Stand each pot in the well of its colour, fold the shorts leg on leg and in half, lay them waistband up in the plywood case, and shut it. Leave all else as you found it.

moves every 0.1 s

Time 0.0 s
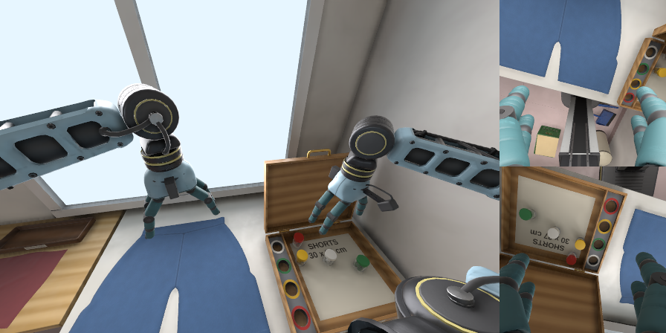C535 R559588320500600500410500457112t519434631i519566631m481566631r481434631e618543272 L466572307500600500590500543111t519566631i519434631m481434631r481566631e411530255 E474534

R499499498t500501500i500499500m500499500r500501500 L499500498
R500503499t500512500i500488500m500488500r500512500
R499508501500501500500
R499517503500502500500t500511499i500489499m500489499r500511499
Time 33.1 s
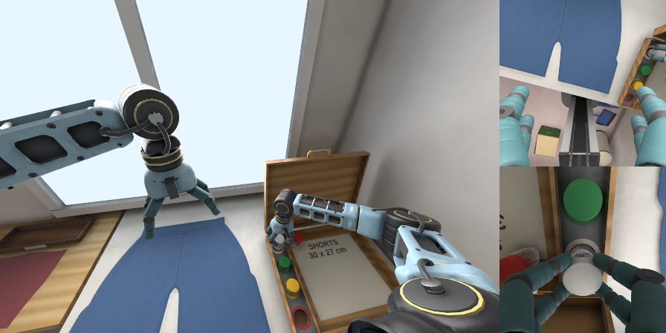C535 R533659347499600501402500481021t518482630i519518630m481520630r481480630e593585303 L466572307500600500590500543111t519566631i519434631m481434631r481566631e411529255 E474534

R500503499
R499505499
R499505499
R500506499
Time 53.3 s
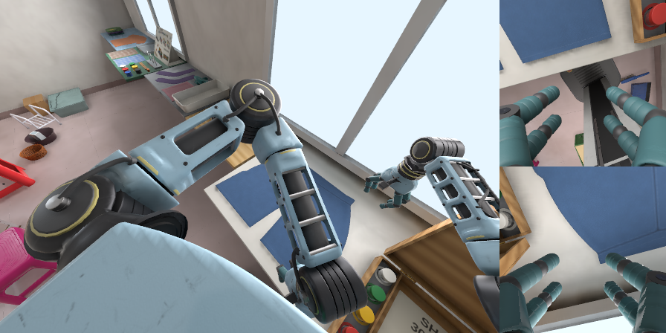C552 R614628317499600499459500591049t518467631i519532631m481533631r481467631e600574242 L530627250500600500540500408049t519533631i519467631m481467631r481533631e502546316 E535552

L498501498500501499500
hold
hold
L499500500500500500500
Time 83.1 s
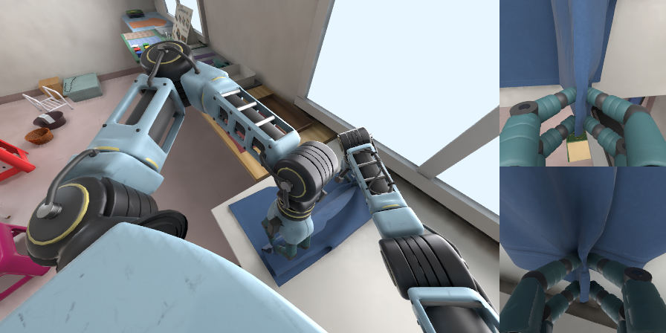C552 R602629335548588501447528580001t519493632i519510631m481511631r481493632e573580257 L521600272500598482555485418001t518507629i519490629m481489629r481506630e464536332 E535552

R500500499501499500500 L488511513501499498500e477505503
L486513516e473506503
L485515518501499498500e469508503
R501500499501500500500 L484516519500500498500
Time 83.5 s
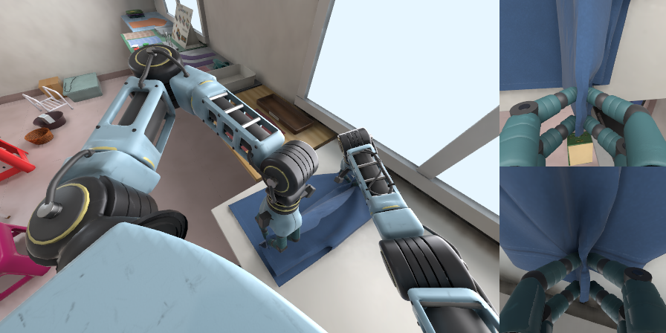C552 R602629335548588502446527580001t519493632i519510632m481511631r481493632e573580257 L517604277502598482555484418001t518507629i519490629m481489629r481506630e457538333 E535552

R501500499502500501500 L485516519500500498500
L485516519500500498500
R500500498 L485517518501500498500
L485517518501499498500
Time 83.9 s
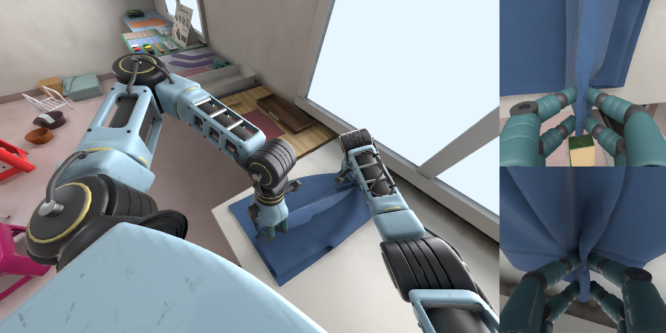C552 R602630335547588504446525580001t519493632i519510632m481511631r481493632e574581256 L513609283504598482555483418001t518507629i519490629m481489629r481506630e447541333 E535552

R500500498501500500500 L485517518
L485518518500499498500
R500501499501500501500 L486518517
R500501499501500501500 L486519517501500498500
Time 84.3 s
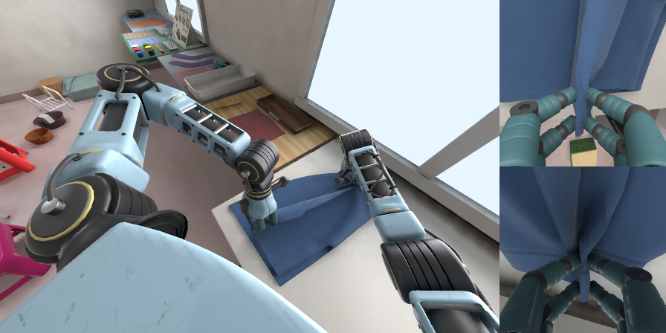C552 R602630335547588504446525581001t519493632i519510632m481511631r481493632e574581256 L508615289506598482555482419001t518507629i519490629m481489629r481506630e438545331 E535552

L486519517501500498500
R501500498502499500500 L486519516501500498500
R501500498 L486519516
L486520516501499498500
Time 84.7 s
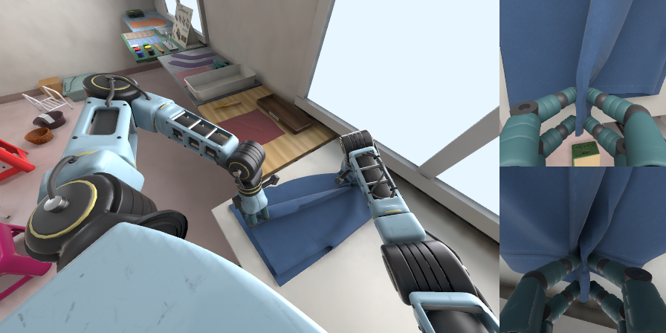C552 R602630335546589505446523581001t519494632i519511632m481511631r481493632e575582255 L505620294508598482555481418001t518507629i519490629m481489629r481506630e430549329 E535552

R502501499501500501500 L486520516501499498500
L486520516
L487518514500500498500
R502500499501500500500 L489516512
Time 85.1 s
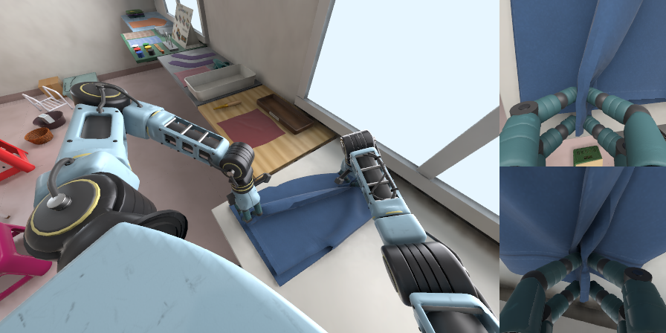C552 R602630335545589506446522581001t519494632i519511632m481511631r481493632e575583255 L501626299511598483555480419001t518507629i519490629m481489629r481506630e423551325 E535552

L491512509
L493509507
L494506504500499500500
R503500498501499499500 L496503501
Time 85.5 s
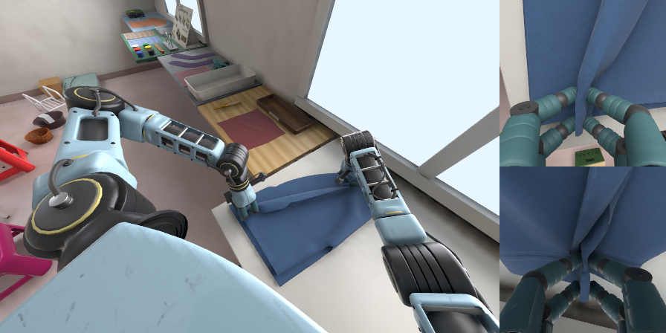C552 R601630335544589506446521581001t519494632i519511632m481511631r481493632e575583255 L499630303512598483554479418001t518507629i519490629m481489629r481506630e420552324 E535552

hold
hold
hold
hold
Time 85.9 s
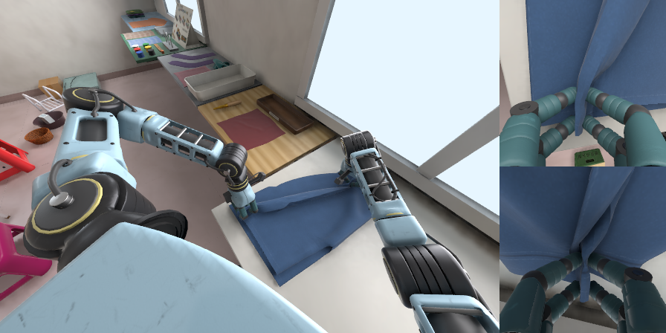C552 R601630335544589507445521581001t519494631i519511632m481511631r481493632e576583254 L498631303513598483554479419001t518507629i519490629m481489629r481506630e420552323 E535552

R502501500501500500500t499525485i500464476m500466477r500536474 L498501499503500503500t500481490r500470479
R502501501502500501500t499517490i500473484m500474485r500526483 L497501500505500505500t500488493i500522488m500522488r500479486
R501501502503500502500t499500497i500492495m500493495r500506495 L497502501508500506500t500501500i500505498m500506498r500497497
R501501502504500502500t500489499i500506499m500506499r500490499 L497502502509499507500t500510502i500493502m500494502r500511501e516497509
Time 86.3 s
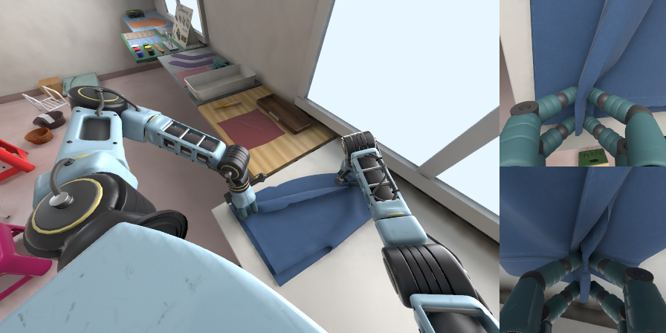C552 R601631335543590508445519582002t519494631i519511631m481511631r481492632e576583254 L498631304509599487554484418002t518509629i519490629m481489629r481507630e422552325 E535552

R500501502504500502500t500486501i500508500m500509500r500488500 L497502502509499507500t500511502i500490502m500491502r500513501
R499500502504500502500t500486502i500510501m500509501r500488500 L498502503509499507500t500510502i500489502m500491502r500513502
R497500504504499502500t499491501i500505501m500505501r500493500 L496501506507500505500t500504501i500494501m500495501r500506501
R495499506505499503500t499495500i500502500m500501500r500498500 L494500508i500498500
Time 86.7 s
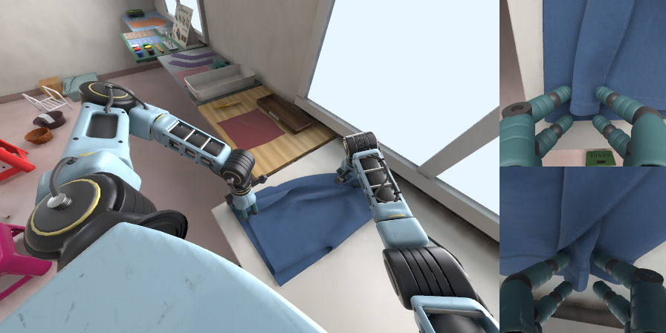C552 R601631337541590512445514582026t518478631i519520631m481520631r481480631e576584253 L496632306502600496556496417023t518520632i519481631m481481631r481519631e426551327 E535552

R494499508505500503500 L491499510t500499500
R493499510506500503500t500503499i500495499m500495499r500504499 L490499511501500501500
R493499510505500503500t500508498i500490497m500490497r500509497 L490500512501500501500
R494499510506500503500t500512497i500485495m500486495r500514495 L490500512
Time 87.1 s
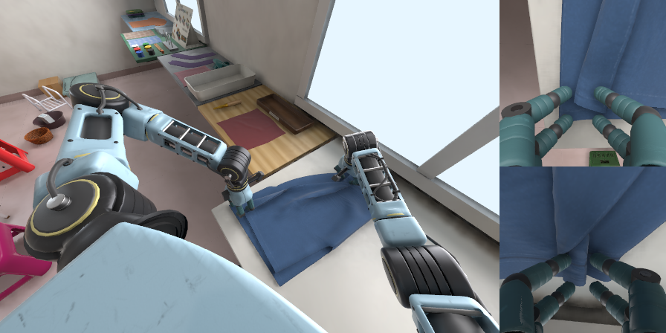C552 R599631340538591517444508583015t518482630i519513630m481513630r481485630e575584254 L493632309501600498556497417022t518519631i519481631m481481631r481519631e423551325 E535552

R494499510505500504500m500488495r500512495 L490500512
R494500509506500504500t500497501i500508502m500508502r500493502 L490499511501500501500
R493499509505500504500t501493503 L490499511
R493500509506500503500t501492503 L490499511
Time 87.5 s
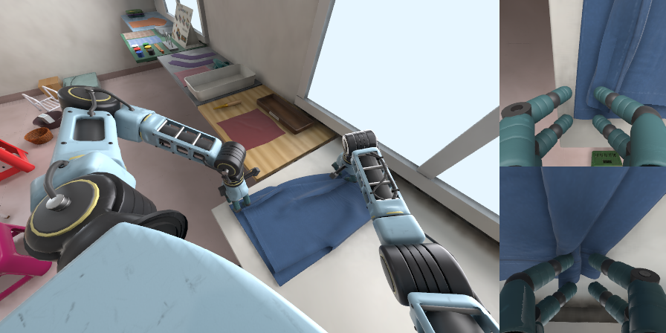C552 R597631344534591522444501583018t519482631i519516630m481516630r481484630e574583255 L490632313500600498556498417022t518519631i519481631m481481631r481519631e419551323 E535552

R493499510505500503500 L490499512
R493500510505500503500t500497501 L490500512501500500500
R494499510505500504500t500499500 L490500512
R494500509506500504500 L490500512502500501500
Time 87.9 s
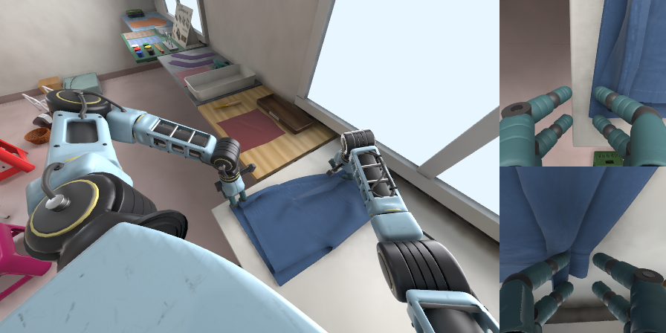C552 R594631347531591526445495583025t519478632i519519631m481519631r481481631e573582256 L487632317500600499556499417022t518519631i519481631m481481631r481519631e415552320 E535552

R494500509506500504500t500501499 L490499512
R493499509506500503500t500502499 L490498511
R493492506504499503500 L493492510
R493485502502499502500t500502500 L496485508
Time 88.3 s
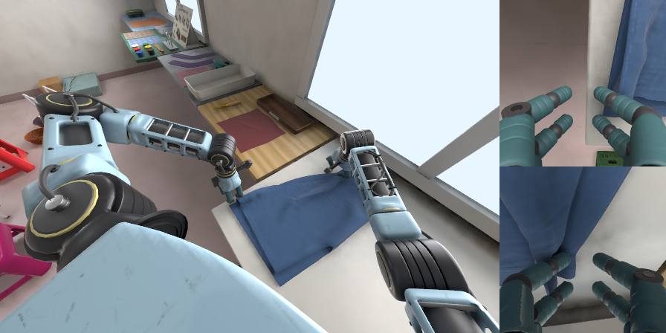C552 R592630350528591531445489583023t519479631i519519631m481519631r481481631e572582256 L484632321500600500556500417022t518519631i519481631m481481631r481519631e412552318 E535552

R493479499500499502500 L499479507
R493477497499500502500 L501476506
R493476497499500502500 L501475505
R493477497499500502500 L501476505
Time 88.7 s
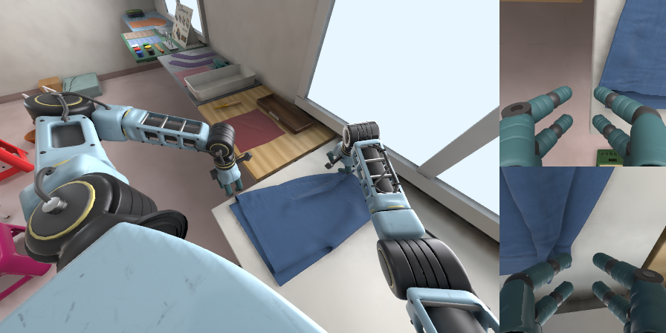C552 R590623350526592531445488582022t519481631i519519631m481519631r481481631e573581256 L484624323500600500556500417022t518519631i519481631m481481631r481519631e411551316 E535552

R495483498 L501482503
R497490498 L501489502
hold
hold
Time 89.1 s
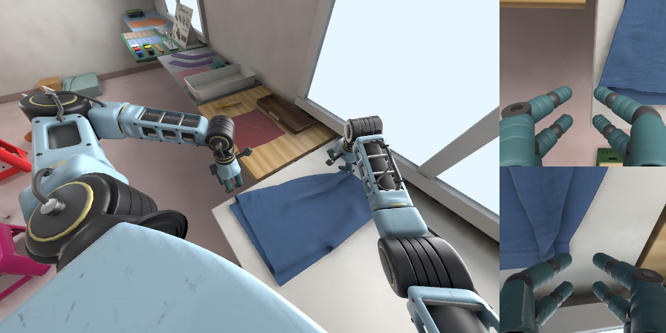C552 R589620350525592530445488582022t519481631i519519631m481519631r481481631e573580257 L484621324499600500556500417022t518519631i519481631m481481631r481519631e410550316 E535552

L500499499
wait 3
R501499498
hold
R501499497
hold
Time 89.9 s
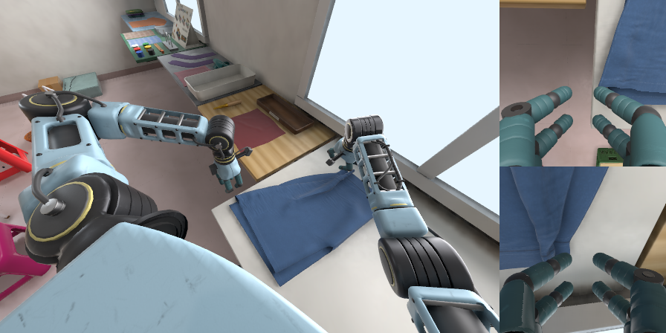C552 R589620349525592530445488582022t519481631i519519631m481519631r481481631e573580257 L484621324499600500556500417022t518519631i519481631m481481631r481519631e410550316 E535552

hold
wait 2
R500500497499499500500t500493500i500507500m500507500r500493500
R501500494498498499500
R501500490497496499500
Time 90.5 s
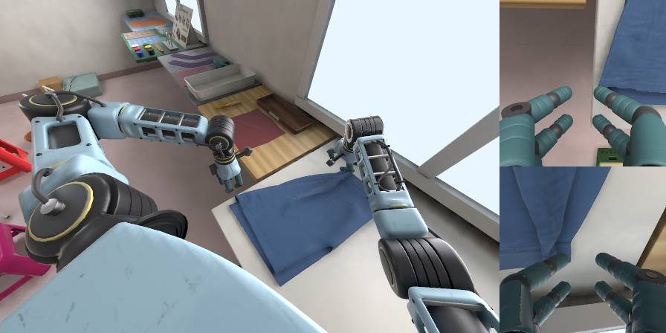C552 R589620349525592530444489582031t519476631i519523631m481523631r481476631e573580257 L484621324499600500556500417022t518519631i519481631m481481631r481519631e410550316 E535552

R501500487495494498500i500503500
R502500483494492498500
R502501480492490497500
R503503479491490497500
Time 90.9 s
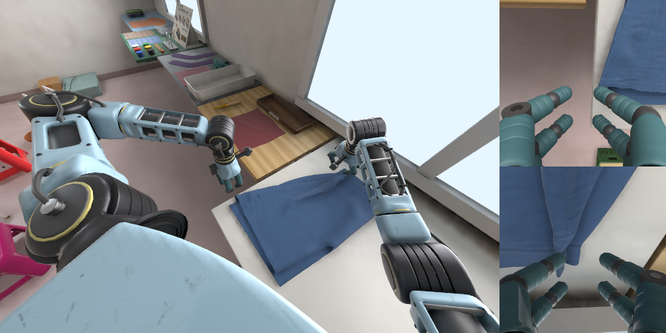C552 R590620345525593526438495578036t519474631i519526631m481526631r481474631e575583255 L484621324499600500556500417022t518519631i519481631m481481631r481519631e410550316 E535552

R502505479491489497500
R502509480491489497500
R501512483491489498500
R501517487493492498500
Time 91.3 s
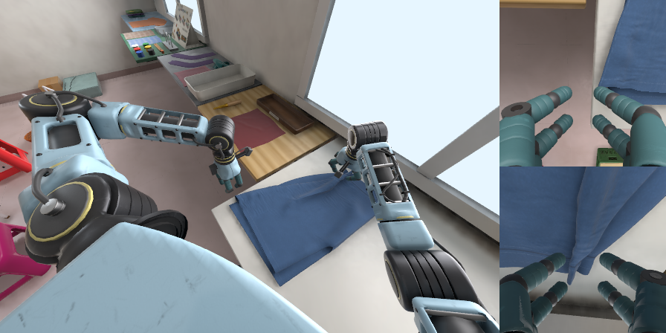C552 R590623339525595520429504570036t519474631i519526631m481526631r481474631e577585252 L484621324499600500556500417022t518519631i519481631m481481631r481519631e410550316 E535552

R501518491495494499500
R500518494497497499500
R500516495
R500513497
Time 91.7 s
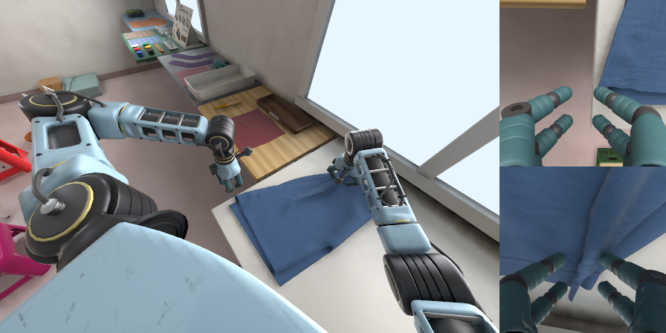C552 R590628337526595517426508566036t519474631i519526631m481526631r481474631e577587251 L484621324499600500556500417022t518519631i519481631m481481631r481519631e410550316 E535552

R500510497
R500506498
hold
hold
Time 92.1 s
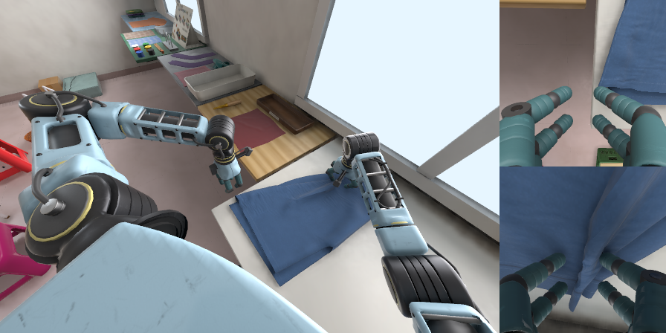C552 R590631336526595517426508566036t519474631i519526631m481526631r481474631e577588251 L484621324499600500556500417022t518519631i519481631m481481631r481519631e410550316 E535552

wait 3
R500500499
R501501499
hold
R501501499
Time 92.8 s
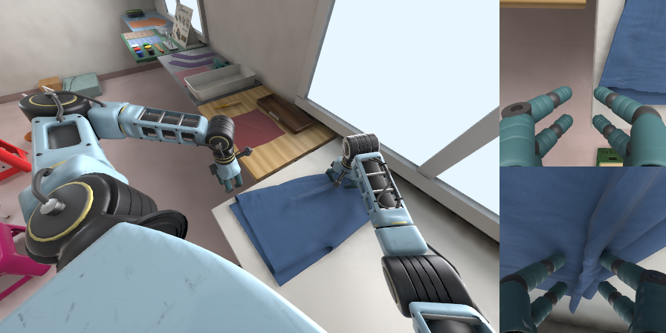C552 R590632336526595517426508566036t519474631i519526631m481526631r481474631e577588251 L484621324499600500556500417022t518519631i519481631m481481631r481519631e410550316 E535552

hold
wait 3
R501501499502499502500
R501502499503499504500
R502503499505498505500
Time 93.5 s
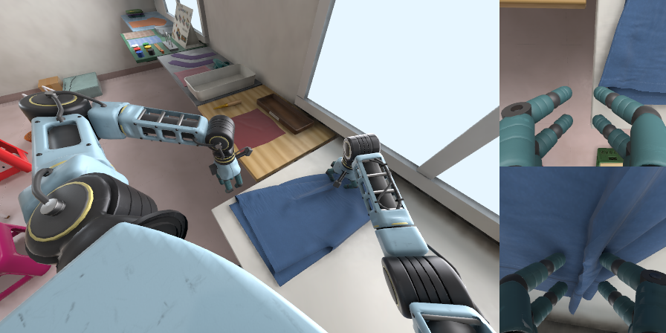C552 R591632337524595518425506566036t519474631i519526631m481526631r481474631e577588250 L484621324499600500556500417022t518519631i519481631m481481631r481519631e410550316 E535552

R502504498505498505500
R502504498504498504500
R501503499
hold
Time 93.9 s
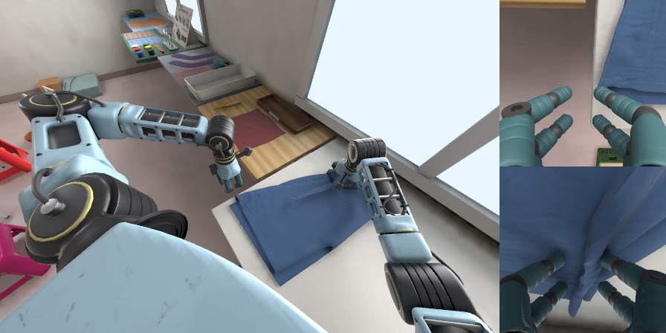C552 R591633337520595523424500565035t519474631i519526631m481526631r481474631e578590248 L484621324499600500556500417022t518519631i519481631m481481631r481519631e410550316 E535552

hold
R501502499
Rt499500500
Ri500501501
hold
Rt500499501
hold
R500502499t500493500i500507500m500507500r500494500
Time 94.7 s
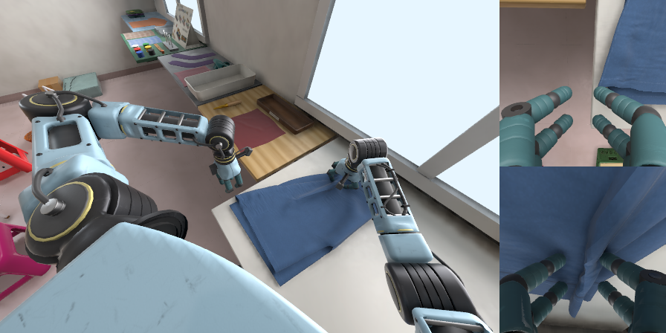C552 R591633337519595523424500565036t518474631i519526631m481526631r481474631e579590248 L484621324499600500556500417022t518519631i519481631m481481631r481519631e410550316 E535552

R499502500t500478500i500522500m500519501r500482501
R498501501t500472499i500528499m500520500r500480500
R498501501t501474498i500526498r500485500
R498501501t501482497i500518496
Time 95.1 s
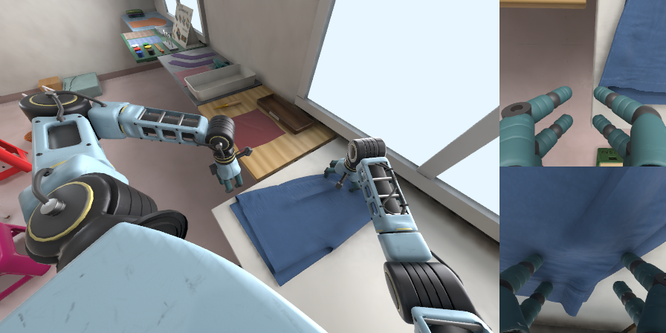C552 R590633337519595523424500565089t519447630i519552631m481545631r481455631e578590248 L484621324499600500556500417022t518519631i519481631m481481631r481519631e410550316 E535552

R498501501i500511497
R497500501t500504501i500496501m500495500r500505500
R497500501t500515503i500482503m500487500r500513500
R497500502t500522502i500472502m500478498r500522498
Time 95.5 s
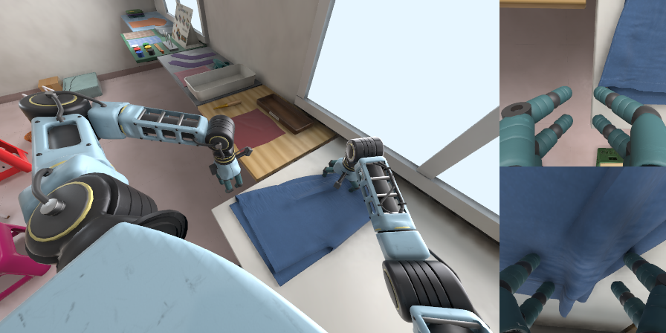C552 R589633338519595523424500565082t519450631i519548631m481538631r481462631e577590249 L484621324499600500556500417022t518519631i519481631m481481631r481519631e410550316 E535552

R497501502t500521501i500473500m500478498r500522498
R497502502i500484499m500487498r500513498
R497502502t500512499i500491498m500492499r500507499
R497502502t500510499
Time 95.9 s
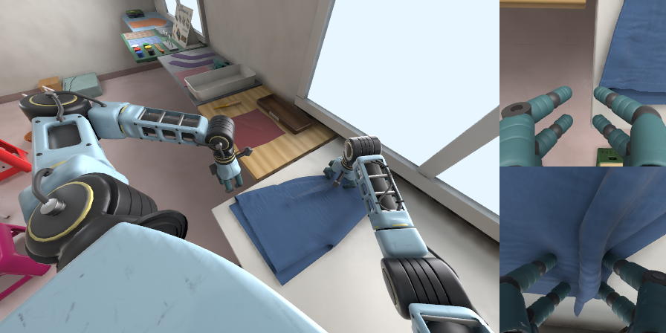C552 R589633339520595523424500565045t519466631i519528630m481521629r481478629e577589250 L484621324499600500556500417022t518519631i519481631m481481631r481519631e410550316 E535552

R496501502i500498499m500499500r500501500
R496501502t500505500m500500501r500500501
R496501502i500501501
R497502502m500501501r500499501
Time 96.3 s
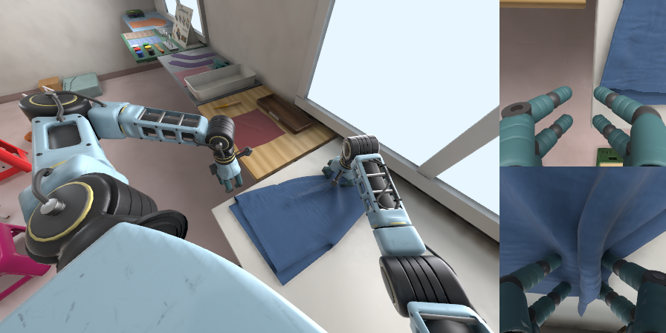C552 R587633340519595523424500565041t518470630i519527630m481521630r481478630e576588251 L484621324499600500556500417022t518519631i519481631m481481631r481519631e410550316 E535552

Rm500501501
R499501500i500501500
Rt500502500m500501500r500499500
Rm500501500
hold
Rr500499500
hold
Rt500501500i500501500
R500499499500500500500
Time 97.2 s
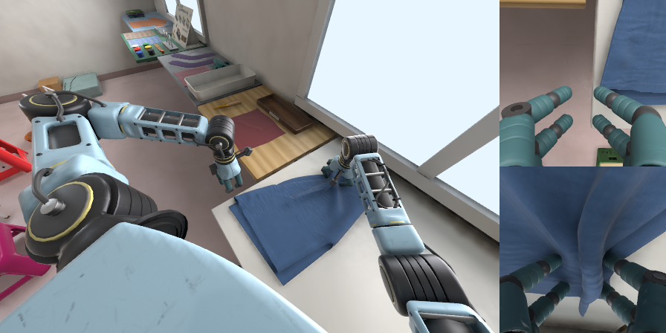C552 R587633340519595523424500565043t518470630i519529631m481523631r481477631e575588251 L484621324499600500556500417022t518519631i519481631m481481631r481519631e410550316 E535552

hold
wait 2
R500498499
R499498500
R498498501
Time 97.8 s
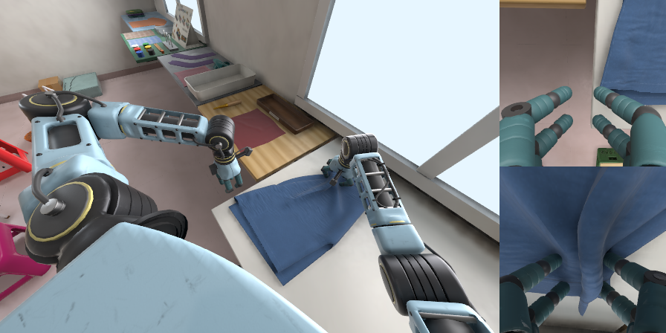C552 R587632340519595522424500565043t518470630i519530631m481523631r481477631e575588251 L484621324499600500556500417022t518519631i519481631m481481631r481519631e410550316 E535552

R496499502
R496499503
R495499503
R495499503
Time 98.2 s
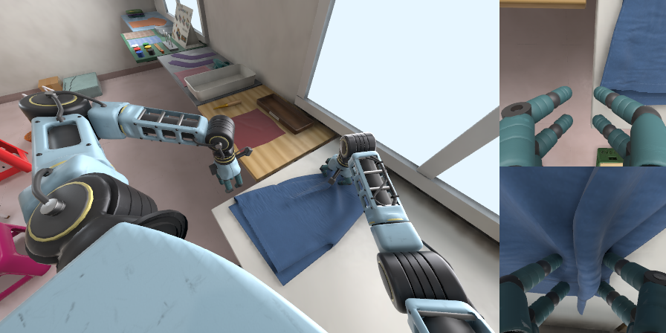C552 R586632341519595523424500565043t518471630i519530631m481523631r481477631e574587252 L484621324499600500556500417022t518519631i519481631m481481631r481519631e410550316 E535552

R495499503
R495498502
R494491499
R492482496
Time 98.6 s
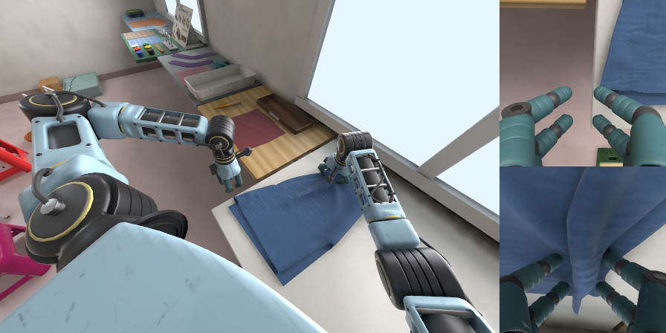C552 R584632342519595523424500565043t518471630i519530631m481523631r481477631e573586253 L484621324499600500556500417022t518519631i519481631m481481631r481519631e410550316 E535552

R491475494
R490472492t500490501i500509501m500516501r500485501
R490471492t500482501i500517501m500524501r500476501
R490471492i500516500m500521500r500479500
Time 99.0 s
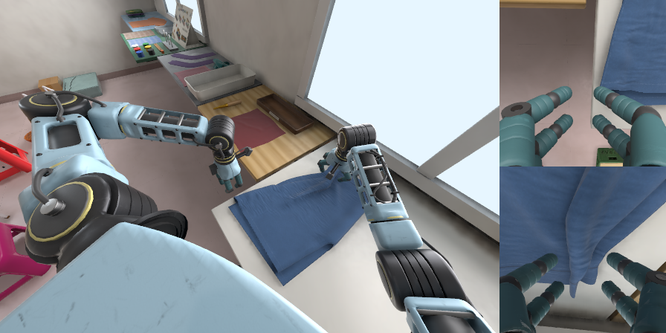C552 R581624341519595523424500565059t518462632i519537632m481535632r481465632e574586253 L484621324499600500556500417022t518519631i519481631m481481631r481519631e410550316 E535552

R491471492
R491472492
R494479494
hold
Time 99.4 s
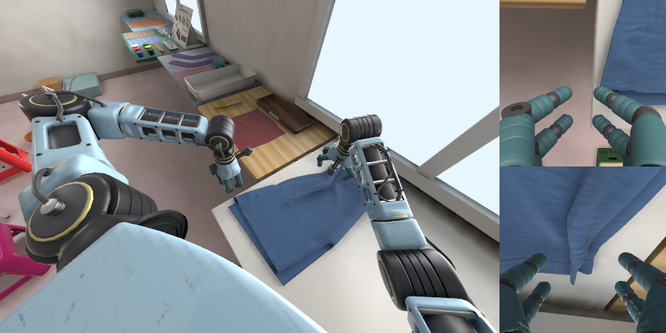C552 R578616339519595523424500565077t518453632i519547631m481546631r481453631e574586253 L484621324499600500556500417022t518519631i519481631m481481631r481519631e410550316 E535552

R499495497
hold
hold
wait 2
R501499497 L501499497 B501501500
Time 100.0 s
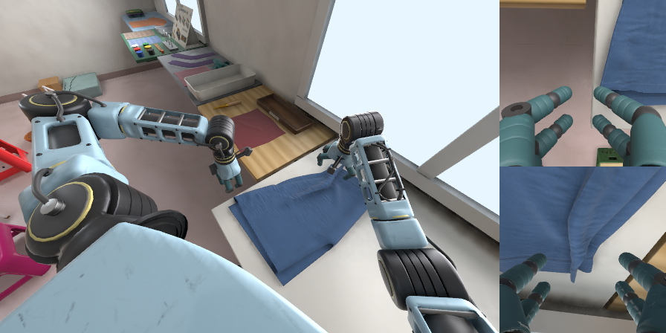C552 R578615338519595523424500565078t518453632i519547631m481547631r481453631e574586253 L484621324499600500556500417022t518519631i519481631m481481631r481519631e410550316 E535552

R502499494 L502499494 B502504500
R504499491 L504499491 B504507501
R505500488 L505500488 B505509501
R506500485 L506500486 B507511501
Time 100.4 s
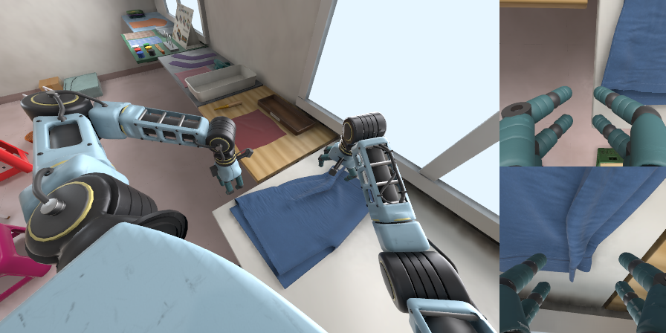C552 R579614337519595523424500565078t518453632i519547631m481547631r481453631e575587252 L485621322499600500556500417022t518519631i519481631m481481631r481519631e411550317 E535552

R508500482 L508500483 B507512501
R509500481 L509499481 B508513501
R509500480 L509499480 B508513501
R509499480500501500500 L509499480 B508513501
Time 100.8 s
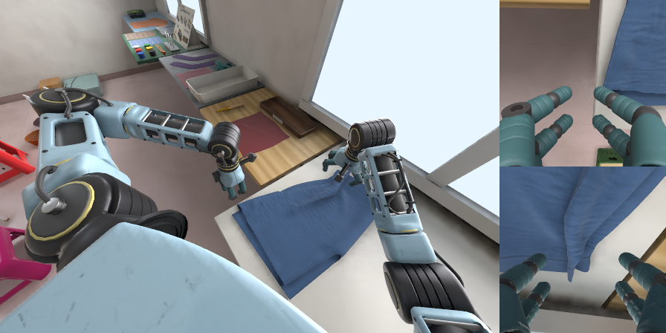C552 R581614331519595523424500565078t518453632i519547631m481547631r481453631e578591248 L488621317499600500556501417022t518519631i519481631m481481631r481519631e413550319 E535552

R508500481 L508500482 B507511501
R507499483 L507500484 B506510501
R506500486 L506499486 B505508500
R505500489 L504499490 B503505500
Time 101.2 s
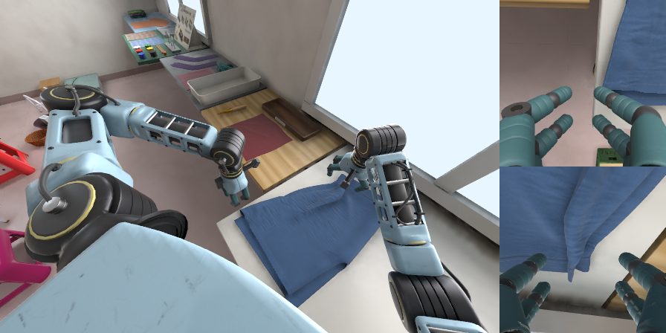C552 R583614326520595523424500565078t518453632i519547631m481547631r481453631e580594244 L490621312499600500556500417022t518519631i519481631m481481631r481519631e416550321 E535552

L503499494
R502499495 L502499496
hold
hold
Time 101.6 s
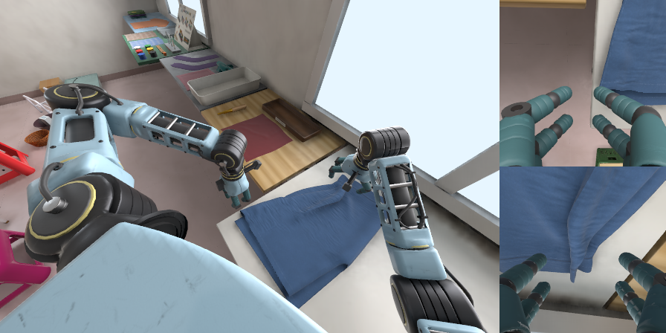C552 R584614325520595523424500565078t518453632i519547631m481547631r481453631e581594243 L491621311499600500556500417022t518519631i519481631m481481631r481519631e417550322 E535552

hold
R502500501t500502500i500496500m500496500r500504500 L500501499500500501500
R505500502501501499500t500511500i500488500m500488500r500512500 L501502498499500502500
R510500505501502499500i500488500m500488500r500512500 L501504497498500503500
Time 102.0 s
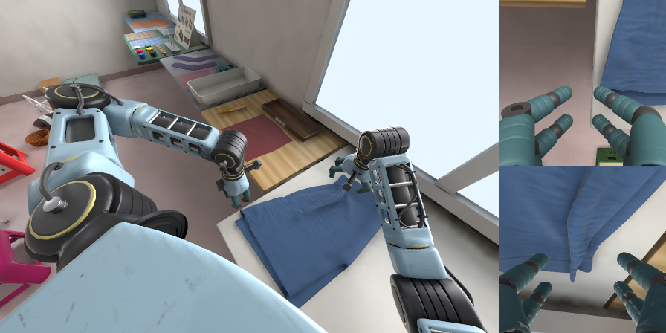C552 R584615325520595523424500565070t518457632i519543631m481543631r481457631e581594243 L491621311499600500556500417022t518519631i519481631m481481631r481519631e418550322 E535552

R514501508502503498500t500511499i500488500m500488500r500512500 L501505497497500504500
R517501512502504498500t500511500i500488500m500488500r500512500 L501507496496500505500
R520502515503504497500t500512500i500489500m500489500r500511500 L501509495496500507500
R522502516503505497500t500507499i500490498m500490498r500510498 L502510495495500508500
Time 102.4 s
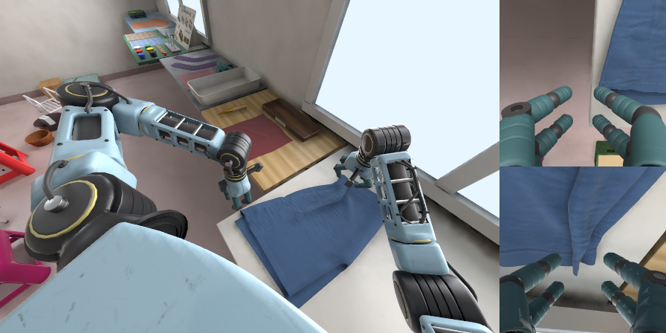C552 R589615329522595523427501568041t518472631i519529631m481528631r481471631e582592245 L491623310494600496556500417022t518519631i519481631m481481631r481519631e421550324 E535552

R524503517504505497500t500504500i500496500m500496500r500504500 L502511495495500508500
R523506516504505497500t500507499i500490498m500490498r500510498 L502511495495500508500
R521509515504505497500t500514496i500481494m500480494r500519494 L501511495495501508500
R518511513503505497500t500499500i500501501m500502501r500499501 L501510495495501507500
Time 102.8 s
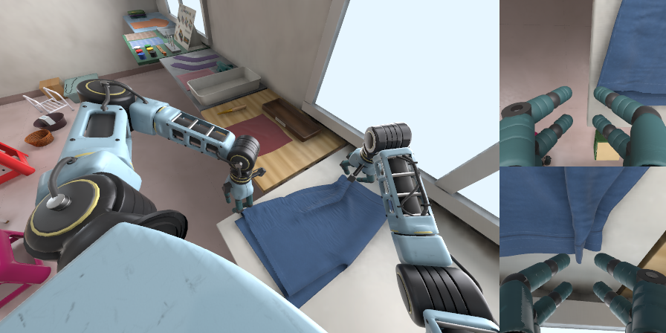C552 R596617334527593525430500572019t518482630i519517629m481516629r481483629e582589247 L491627309485598490556500417022t518519631i519481631m481481631r481519631e427550328 E535552

R515513511503504497500m500508502 L501509496496500506500
R511511508502503498500 L501507497497500505500
R508509505502502498500 L501505498498500503500
R505505503 L501503498498500502500
